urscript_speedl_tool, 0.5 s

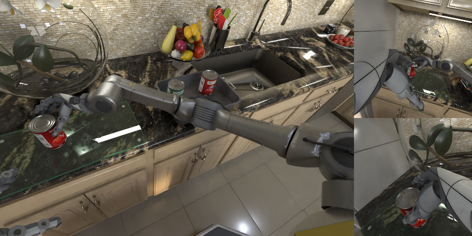R -379 502 361, -63 59 -50, -67 -9 73, 93, tips 10 -4 134, 25 106 136, 7 105 135, -11 106 131. L -224 361 89, 32 65 69, 82 18 -54, 104, tips 9 10 133, 25 -112 135, 6 -113 135, -11 -113 131. Camera 619, 8 77 64, 99 -11 0

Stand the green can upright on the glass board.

speedl(in_tool([-0.014, -0.027, -0.200, -0.10, -0.01, 0.09]), a=5) # right
rq_move(22) # right
set_thumb([0.000, 0.000, 0.000]) # right
set_index([0.000, 0.000, 0.000]) # right
set_middle([0.000, 0.000, 0.000]) # right
set_ring([0.000, 0.000, 0.000]) # right
speedl(in_tool([0.001, 0.000, 0.000, 0.00, 0.00, 0.00]), a=5) # left
rq_move(0) # left
set_thumb([0.000, 0.000, 0.000]) # left
set_index([0.000, 0.000, 0.000]) # left
set_middle([0.000, 0.000, 0.000]) # left
set_ring([0.000, 0.000, 0.000]) # left
